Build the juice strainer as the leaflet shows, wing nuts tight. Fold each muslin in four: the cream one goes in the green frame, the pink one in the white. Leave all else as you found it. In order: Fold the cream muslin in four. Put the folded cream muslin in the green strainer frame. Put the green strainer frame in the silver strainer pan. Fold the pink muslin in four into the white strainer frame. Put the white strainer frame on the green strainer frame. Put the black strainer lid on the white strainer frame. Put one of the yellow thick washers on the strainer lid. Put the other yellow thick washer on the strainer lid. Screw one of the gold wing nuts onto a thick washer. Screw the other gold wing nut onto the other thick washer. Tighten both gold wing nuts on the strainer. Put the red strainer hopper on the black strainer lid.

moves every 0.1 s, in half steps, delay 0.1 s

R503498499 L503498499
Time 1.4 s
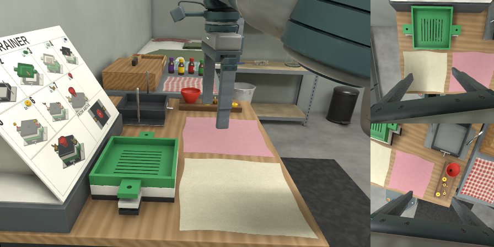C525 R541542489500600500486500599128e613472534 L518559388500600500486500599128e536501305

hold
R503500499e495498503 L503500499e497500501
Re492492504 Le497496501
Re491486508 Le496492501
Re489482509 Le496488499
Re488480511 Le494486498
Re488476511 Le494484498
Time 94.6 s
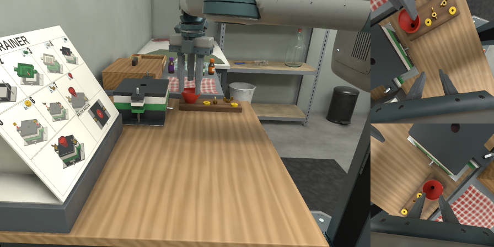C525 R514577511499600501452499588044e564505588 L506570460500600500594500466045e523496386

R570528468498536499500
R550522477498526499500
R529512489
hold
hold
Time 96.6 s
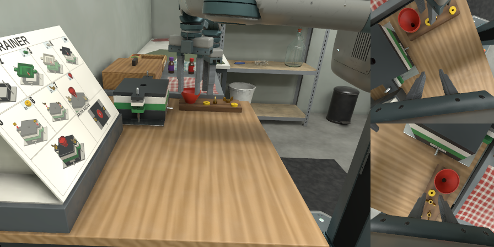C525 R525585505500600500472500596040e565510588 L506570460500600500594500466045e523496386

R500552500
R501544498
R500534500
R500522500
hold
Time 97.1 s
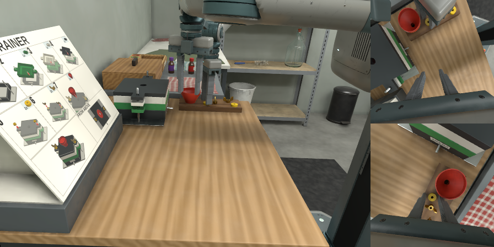C525 R525595505500600500472500596040e564515587 L506570460500600500594500466045e523496386

hold
R501504503
R501504503498500499489
hold
hold
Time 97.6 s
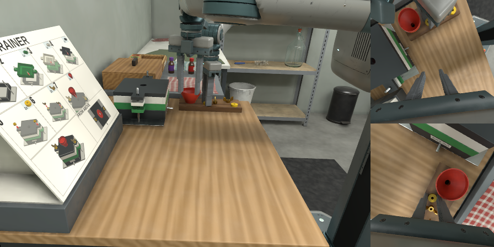C525 R525596505500600500472500596029e564516587 L506570460500600500594500466045e523496386

hold
R499502502500500500487
R499502504
Re454490461
hold
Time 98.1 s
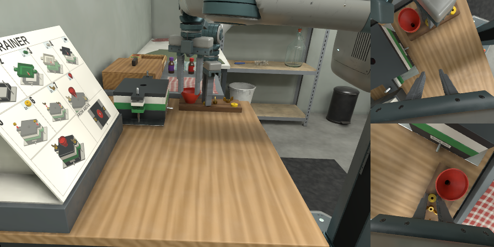C525 R525596505500600500472500596026e564516587 L506570460500600500594500466045e523496386

hold
hold
hold
R501494503
R501482503
R501460503
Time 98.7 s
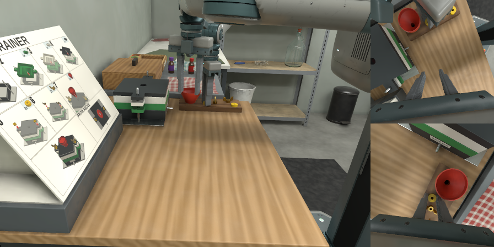C525 R525595505500600500472500596026e564515587 L506570460500600500594500466045e523496386

R499442502
R489430507
R476430515501498498500 L501502503
R447436531500494500500 L508504509
R422444544500490500500 L517508518500498500500
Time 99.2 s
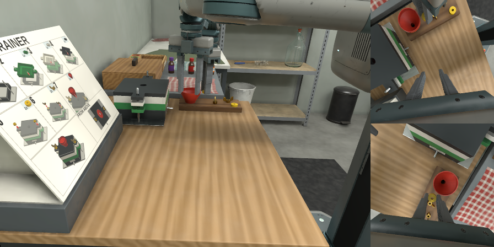C525 R523583506500600500472500596026e565510588 L506570460500600500594500466045e523496386

R399452555498488499500e449458458 L539516540
R389456562500486500500 L562524561500496500500
R384458564500484500500 L583530578500496500500
R382458564499484502500 L595534587500494500500
R381460559499484502500 L602536591500494500500
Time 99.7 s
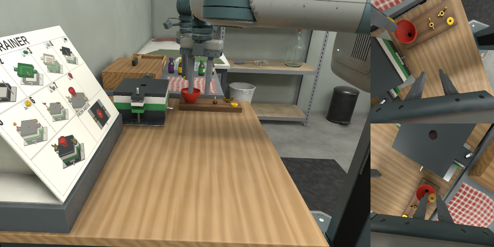C525 R502573517501600500463501593026e563504586 L517574470500600500595500468045e523498392

R380462555501484503500 L602536593500494500500
R376466537501484503500 L602536593500494500500e505514535
R376472518501486503500e406472397 L602536593501494498500
R386484496501488503500e405474388 L602536593501494498500
R400494484502490501500 L598536592501494498500
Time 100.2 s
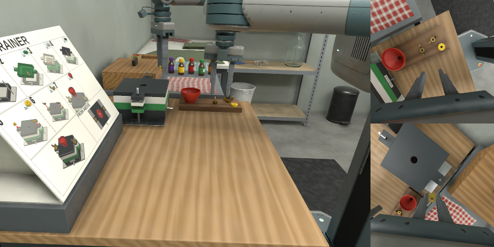C525 R475565525501600499452501588026e550500574 L540582490500600500596500472045e527504415

R425504484 L587532582500494500500
R451510488501496503500 L571526566
R474514496 L544518544
R490512499 L523510525
L509506511
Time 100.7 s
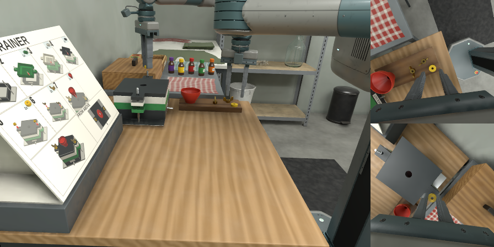C525 R465565522500600500450500586026e544501565 L553586502500600500597500475045e532507428

R500506500
L501504504
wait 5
L499504504
hold
hold
hold
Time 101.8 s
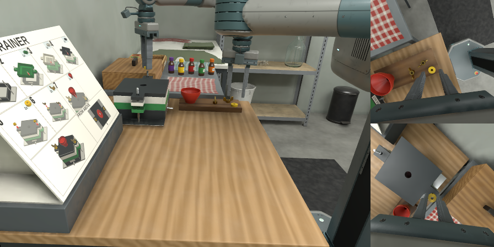C525 R464566522500600500450500586026e543501565 L553586502500600500597500475045e533508429

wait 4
L501506504500500500497
R502504501 L500510506
R501508503 L500518506
R499510502 L499526508500500500496
R499514502 L498536506
R499518502 L498540506
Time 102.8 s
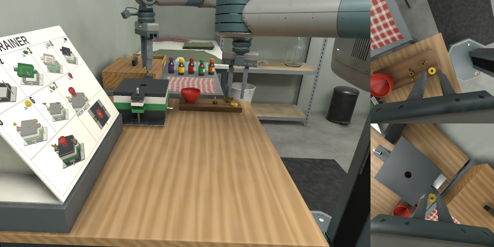C525 R465567522500600500450500586026e543501565 L553588503500600500597500475038e533509430

R502522501 L499542504
R501524503 L499538504
R501526503 L498530506
R501526503 L498520506500498500491
R502526501 L499512504
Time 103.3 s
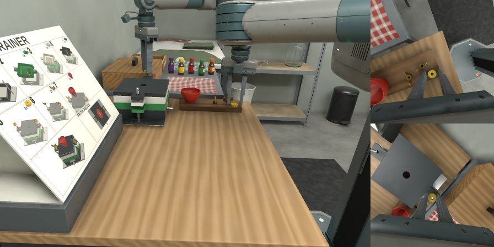C525 R464571522500600500450500586026e543503565 L553595503500600500597500475038e534514430

R500524500 L499508502500500500487
R500518500
R499512502
hold
R501504503
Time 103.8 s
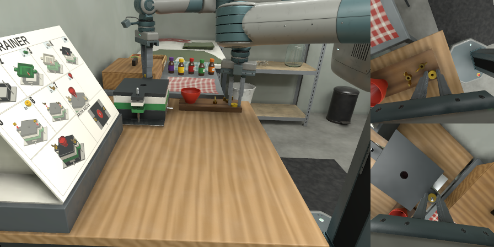C525 R464575522500600500450500586026e543506565 L553596503500600501597500475026e534514430

hold
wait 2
R502502501500500500516
hold
R501500503
L501504504
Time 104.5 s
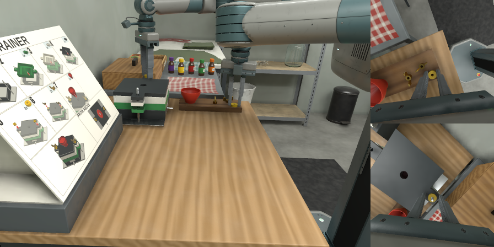C525 R464575522500600500450500586042e543506565 L553596503500600501597500475026e534514430

R499500502 L501496504
R499498502 L499484502
R500488500 L492464497
R504474501 L482450492
R515456505 L458444475500498500500
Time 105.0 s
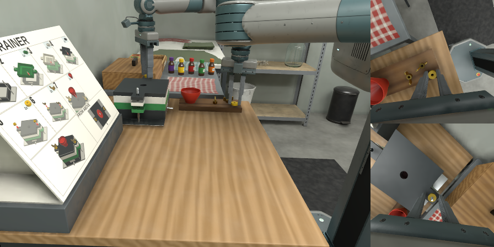C525 R464574522500600500450500586042e543505565 L553594503500600500597500475026e533513429

R534448511500502500495e499456497 L434448459
R567458520500506500500e517462525 L410454441
R595480525498508499494e535468546 L398458432498498499500
R620504521499510497500e547486556 L389460427e457460357
R631522512499510497500 L387460427e465460358
